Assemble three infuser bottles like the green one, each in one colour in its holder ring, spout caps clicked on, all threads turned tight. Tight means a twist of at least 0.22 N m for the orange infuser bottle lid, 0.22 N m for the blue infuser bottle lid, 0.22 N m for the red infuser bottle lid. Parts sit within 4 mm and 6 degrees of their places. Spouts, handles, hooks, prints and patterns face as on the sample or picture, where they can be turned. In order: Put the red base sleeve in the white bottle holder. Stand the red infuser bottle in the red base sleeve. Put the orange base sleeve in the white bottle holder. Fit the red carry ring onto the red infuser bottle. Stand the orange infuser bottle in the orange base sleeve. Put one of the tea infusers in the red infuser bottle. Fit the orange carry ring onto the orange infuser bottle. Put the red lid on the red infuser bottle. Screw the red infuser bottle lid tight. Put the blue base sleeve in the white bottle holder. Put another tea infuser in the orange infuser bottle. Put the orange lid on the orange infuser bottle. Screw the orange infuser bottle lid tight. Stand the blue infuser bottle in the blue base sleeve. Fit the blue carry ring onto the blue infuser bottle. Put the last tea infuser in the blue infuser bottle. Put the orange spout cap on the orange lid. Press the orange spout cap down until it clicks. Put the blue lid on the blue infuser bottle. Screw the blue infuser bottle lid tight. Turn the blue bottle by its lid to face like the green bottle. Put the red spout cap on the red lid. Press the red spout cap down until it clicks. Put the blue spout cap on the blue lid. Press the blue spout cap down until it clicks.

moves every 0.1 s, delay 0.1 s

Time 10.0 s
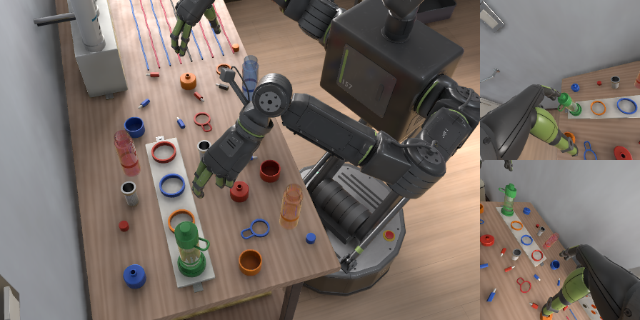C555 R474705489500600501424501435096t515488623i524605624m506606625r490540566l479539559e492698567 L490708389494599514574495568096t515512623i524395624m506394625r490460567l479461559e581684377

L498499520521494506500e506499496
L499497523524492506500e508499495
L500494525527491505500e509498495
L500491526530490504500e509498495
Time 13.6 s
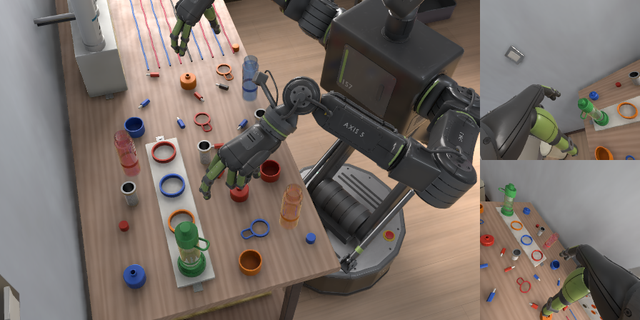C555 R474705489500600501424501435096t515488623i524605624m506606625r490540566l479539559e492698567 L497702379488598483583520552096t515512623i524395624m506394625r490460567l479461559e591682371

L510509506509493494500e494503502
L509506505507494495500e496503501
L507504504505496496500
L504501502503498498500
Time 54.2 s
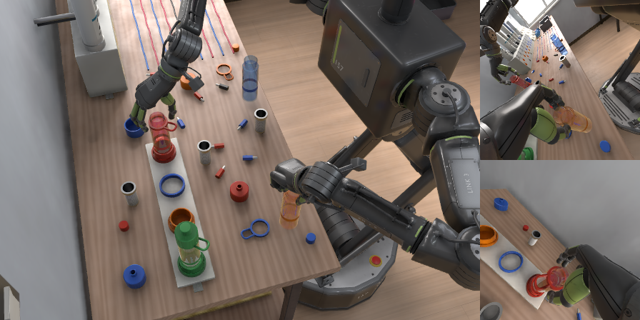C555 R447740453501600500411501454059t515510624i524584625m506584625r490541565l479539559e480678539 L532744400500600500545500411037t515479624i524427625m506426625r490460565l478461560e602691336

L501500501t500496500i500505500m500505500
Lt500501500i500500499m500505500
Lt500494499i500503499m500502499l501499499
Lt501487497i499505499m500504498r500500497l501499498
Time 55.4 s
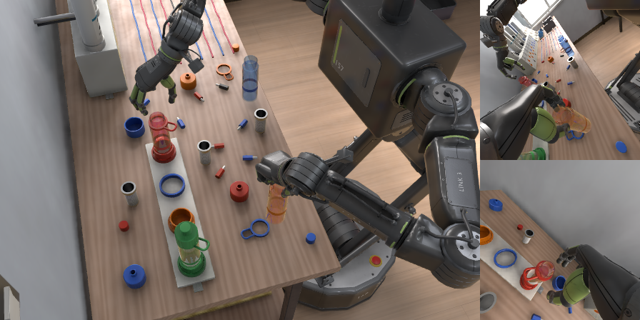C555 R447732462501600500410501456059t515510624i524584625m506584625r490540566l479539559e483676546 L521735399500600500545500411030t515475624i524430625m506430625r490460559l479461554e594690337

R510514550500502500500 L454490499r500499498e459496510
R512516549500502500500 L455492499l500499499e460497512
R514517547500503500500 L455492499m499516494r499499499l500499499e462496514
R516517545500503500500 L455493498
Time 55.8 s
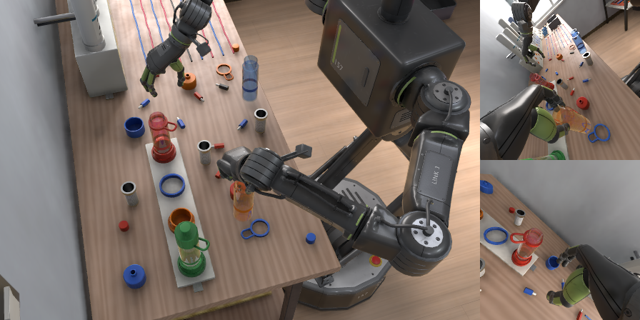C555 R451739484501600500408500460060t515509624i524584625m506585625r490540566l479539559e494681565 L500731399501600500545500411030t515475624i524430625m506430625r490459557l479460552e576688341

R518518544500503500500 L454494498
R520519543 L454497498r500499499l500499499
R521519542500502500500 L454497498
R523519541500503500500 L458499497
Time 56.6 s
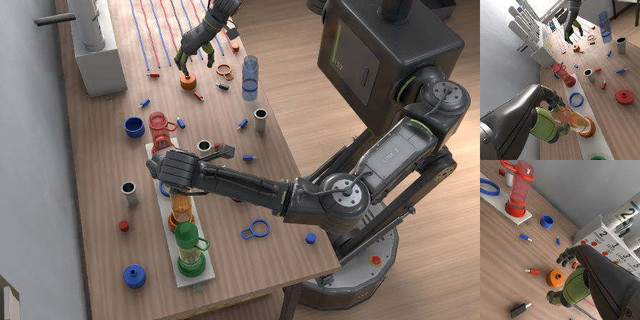C555 R469757521500600500405500468060t515509624i524584625m506585625r490540566l479539559e531690590 L465731397501600500545500411030t515475624i524430625m505430625r490458556l478458551e546688360

R531522534500502500500e549501507 L498502499
R529521530500503500500
R526519525
R520517518500501500500
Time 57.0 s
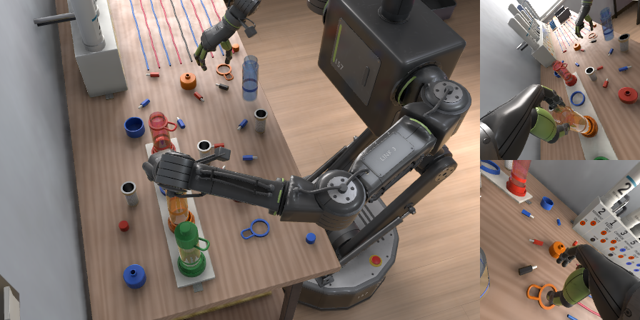C555 R481766535500600500404500472060t515509624i524584625m506585625r490540566l479539559e553691593 L463732397500600500545500411030t515475624i524430625m505430625r490458556l478458551e544689362

R514514511500501500500
R508508505
hold
R501500500
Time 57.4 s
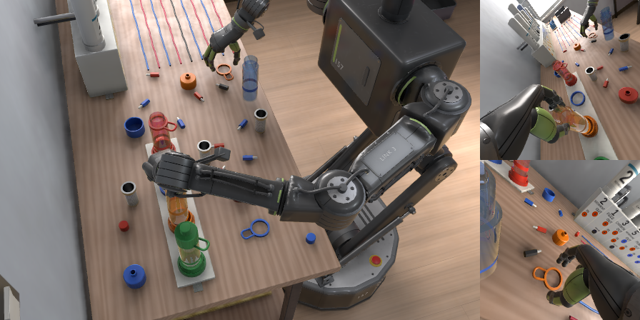C555 R486772540500600500404500473060t515509624i524584625m506585625r490540566l479539559e560691593 L463733397500600500545500411030t515475624i524430625m505430625r490458556l478458551e544689362

hold
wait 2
R501498499 L502498499
R501498499500501500500 L502498498
R501498499
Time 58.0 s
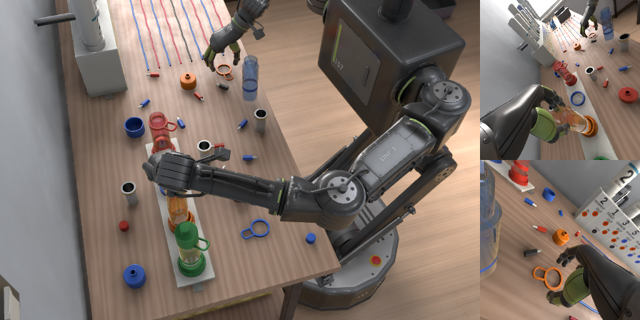C555 R486772540500600500404500473060t515509624i524584625m506585625r490540566l479539559e560691593 L463732397500600500545500411030t515475624i524430625m505430625r490458556l478458551e544689362

Lt505467488i497519494m500515495r500499500
hold
hold
L501500499501500499500
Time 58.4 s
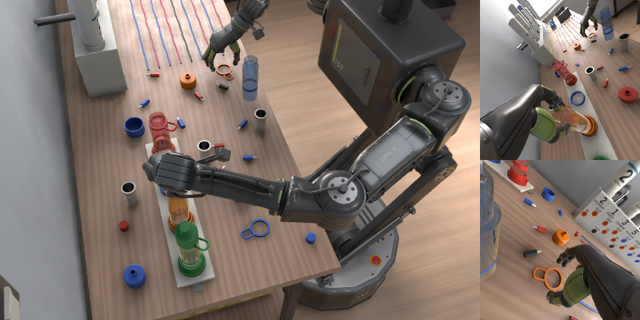C555 R486772540500600500404500473060t515509624i524584625m506585625r490540566l479539559e560691593 L463732396500600500545500411030t516475624i523430625m505431625r490457556l478458551e544689362

L501502498502500498500
L501504499502500498500
L501505499
L502507499
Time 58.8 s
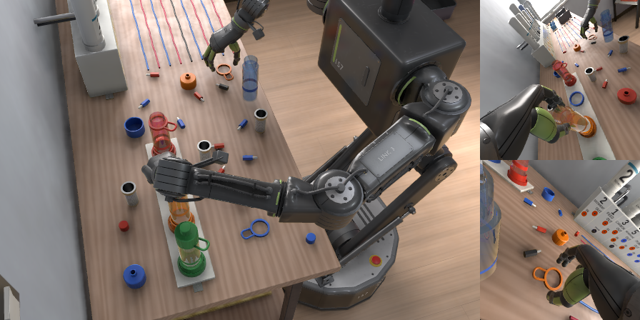C555 R486772540500600500404500473060t515509624i524584625m506585625r490540566l479539559e560691593 L463734396503600502545501411030t516475624i523430625m505431625r490457556l478458551e543690363

L502510499
L502514499e500504500
L502520499
L501518498
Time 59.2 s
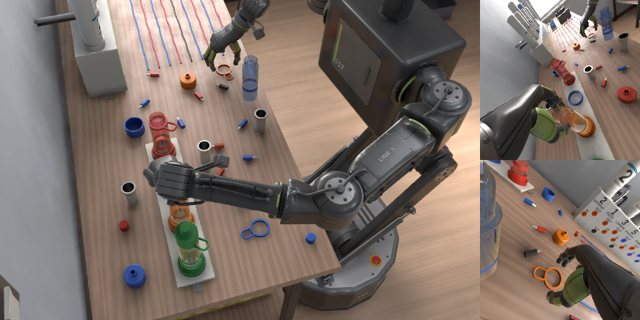C555 R486772540500600500404500473060t515509624i524584625m506585625r490540566l479539559e560691593 L463738396502600502545501411030t516476624i523430625m505431625r490457556l478458551e544691363

R500499499 L501517498t503467487
L502516499
L502516499
L502518498t503466487i498517495m500515494
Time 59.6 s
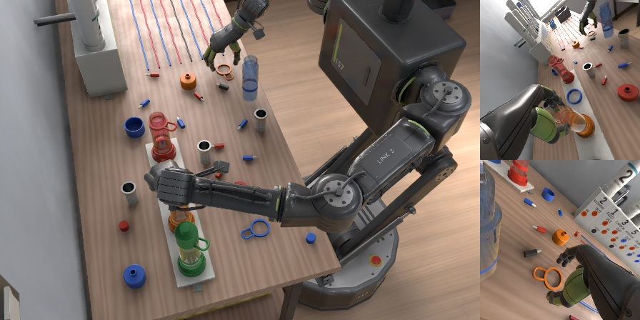C555 R486772540500600500404500473060t515509624i524584625m506585625r490540566l479539559e560691593 L463741396501600502545502411030t516476624i523430625m505431625r490457556l478458551e544694363

L502520498
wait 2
L502515498
L502510498
L501505498
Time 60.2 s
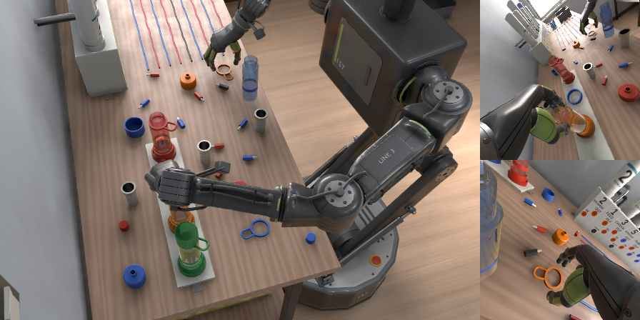C555 R487772540500600500404499473060t515509624i524584625m506585625r490540566l479539559e560691593 L463741396501600503545502411030t515476624i523430625m505431624r490457556l478458551e544694363

L501501498t502474492i499513497m500511496
L502500498t501491498i500504499m500504499
L502500498t500501500i500499500m500499500
Lt500503500i499497500m500497500
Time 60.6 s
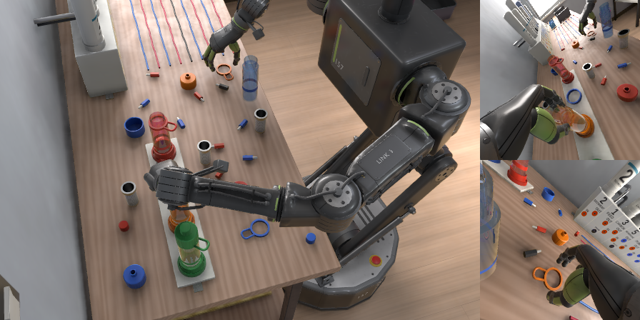C555 R486772540500600500404500473060t515509624i524584625m506585625r490540566l479539559e560691593 L463741396502600502545501411031t515476624i524430625m505431624r490457556l478458551e544694363

L501499499t500505500i499496500m500496500
Lt500508500i500492500m501493500r500502503l500502504
Lt500506500m501493500r500503504l500501503
Li500498500m501497500r500501505l501502506
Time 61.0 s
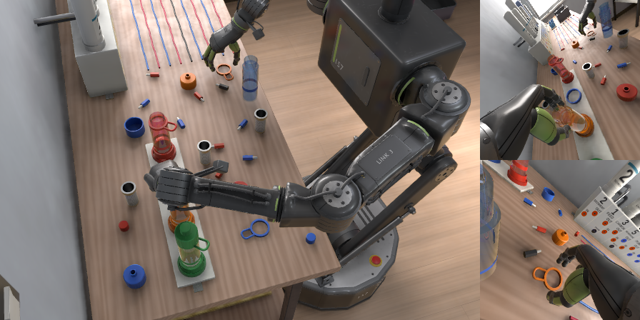C555 R486772540500600500404500473060t515509624i524584625m506585625r490540566l479539559e560691593 L463741396503600502545501411041t515481624i523425625m505426625r490457557l478459551e544694363

Lt500500501i500501500r500501503l501501503
Lm500501501l500500502
L502497500t500499500r500500502l500500502
L502490499r500500502
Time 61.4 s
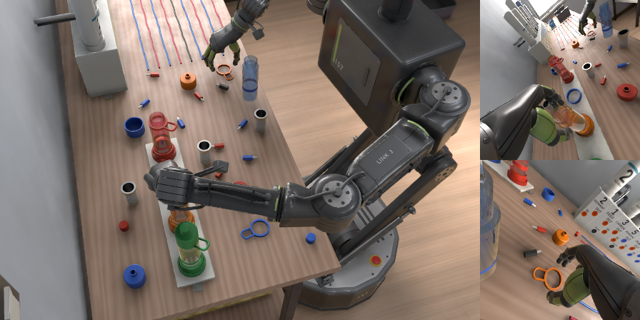C555 R486772540500600500404500473060t515509624i524584625m506585625r490540566l479539559e560691593 L463741396503600502545501411047t515484625i523422625m506423625r490460562l479461556e544694363

L502482501r500500502
L507478509r500500502l500500502e504486495
L514480520t500501500i500499500m500499499r500500502
L522489531r500500502
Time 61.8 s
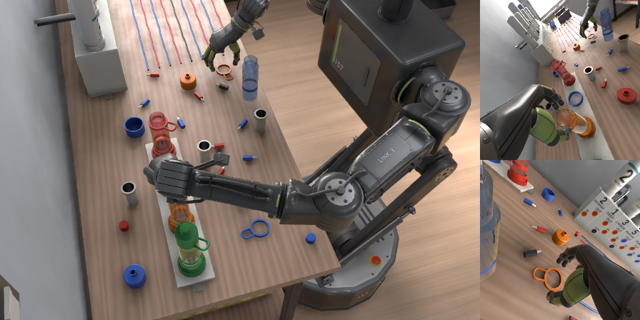C555 R486772540500600500404500473060t515509624i524584625m506585625r490540566l479539559e560691593 L464735398503600502545501411046t515484624i523422625m506423626r490460564l478461558e544690362

L528499539m500499500l501500501
L530506543500501501500
L530509544e505497495
L529510543500500500500e501496499
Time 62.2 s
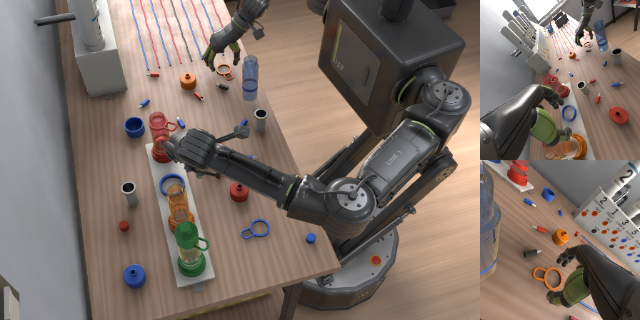C555 R486772540500600500404500473060t515509624i524584625m506585625r490540566l479539559e560691593 L475733414502600501545500410048t515484624i523422625m506422625r490460566l479461560e549689357

L529510543
L530512543500500500500
L529512543
L529512543500500501500
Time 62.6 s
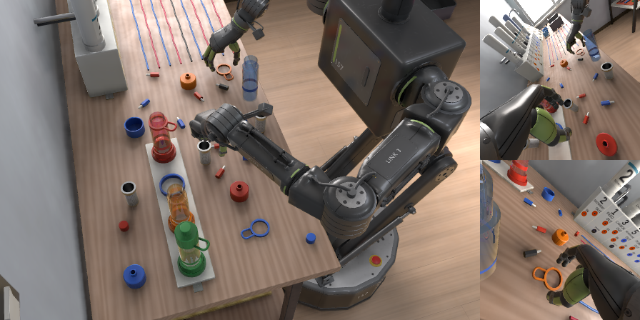C555 R486772540500600500404500473060t515509624i524584625m506585625r490540566l479539559e560691593 L487739433502600501545500411048t515484624i523422625m506422625r490460566l479461560e548688358

L529512543e487497514
L529513542e485497517
L528515541
L528516541500500500500
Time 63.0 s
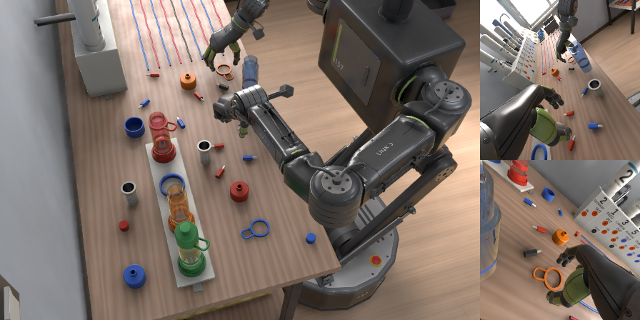C555 R486772540500600500404500473060t515509624i524584625m506585625r490540566l479539559e560691593 L499744453501600500545500410048t515484624i523422625m506422625r490460566l479461560e542687364

L527516540
L524516536
L520515529
L514513519500500501500
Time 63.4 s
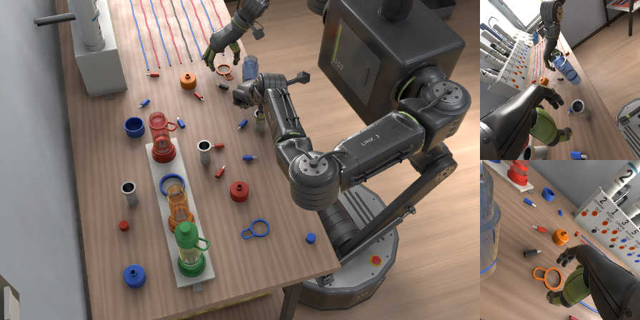C555 R486772540500600500404500473060t515509624i524584625m506585625r490540566l479539559e560691593 L510752471501600500544499410048t515484624i523422625m506422625r490460566l479461560e535692375

L508511510
L504506504
hold
hold
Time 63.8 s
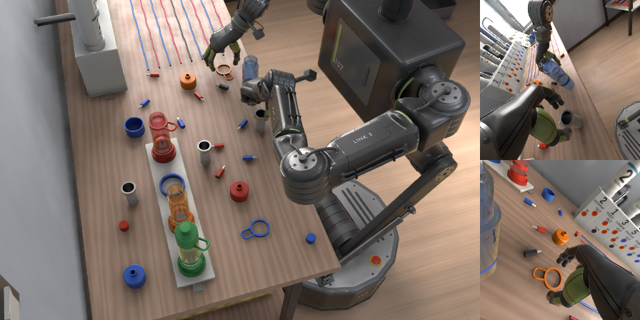C555 R486772540500600500404500473060t515509624i524584625m506585625r490540566l479539559e560691593 L514757477500600499544500410048t515484624i523422625m506422625r490460566l479461560e532697380

hold
hold
hold
L500500499
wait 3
L501502499
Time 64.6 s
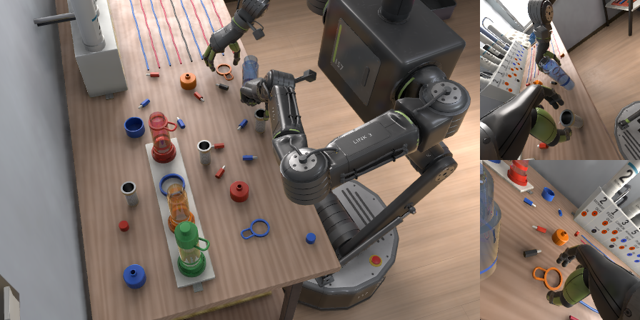C555 R486772540500600500404500473060t515509624i524584625m506585625r490540566l479539559e560691593 L514757477500600500544500410048t515484624i523422625m506422625r490460566l479461560e532697380

L501506499t500499500
L500509499t500495500i500502500m500503500r500500499l500500499
L500508499i500504500m500505500r500500501
L501506499i500505500m500505500r500500501
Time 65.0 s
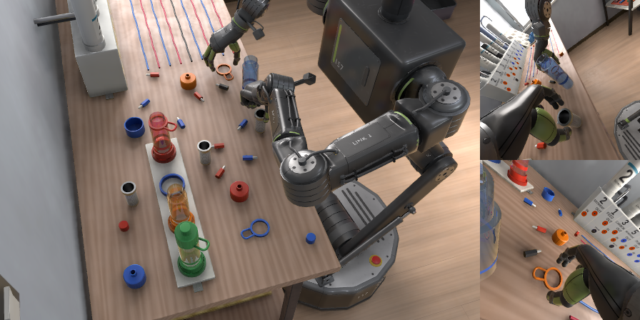C555 R486772540500600500404500473060t515509624i524584625m506585625r490540566l479539559e560691593 L514760477500600500544500410044t515482624i523422625m506423625r490460566l479461559e533699380

L501504499t500496500i500504500m500505500r500500501
L500502499i500504500m500505500l500500501
L500501499t500497500i500504500m500505500
Lt500497500i500504500m500505500
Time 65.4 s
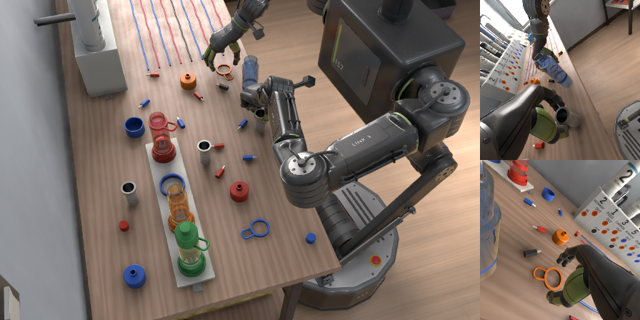C555 R486772540500600500404500473060t515509624i524584625m506585625r490540566l479539559e560691593 L514762476500600500544500410034t515478624i523428625m506429625r490460567l479461560e533700380

Lt500501500i500501500m501500500
Lt500496499m500501499r500500499l500500499
Lt500491498i500502499m500503498r500500497l500500497
L501498499t501488498i500504499m500505498l501500497
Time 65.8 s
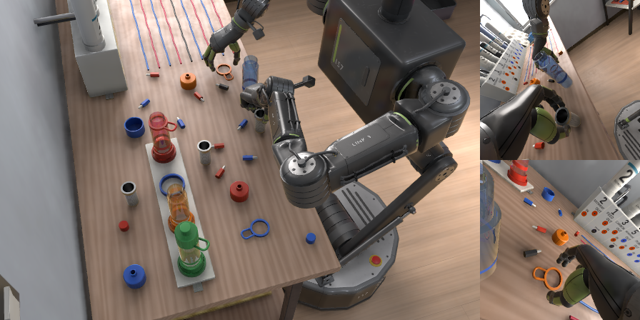C555 R486772540500600500404500473060t515509624i524584625m506585625r490540566l479539559e560691593 L514762476500600500544500410033t515478624i524429625m506430625r490460566l479461559e533700380

L501490499r500500497
L499481499500499500500i499505499m500506498r500500497l501499498
L493472497500498500500r500500497l500500498e497477500
L486466495500496500500r500500497l500500498
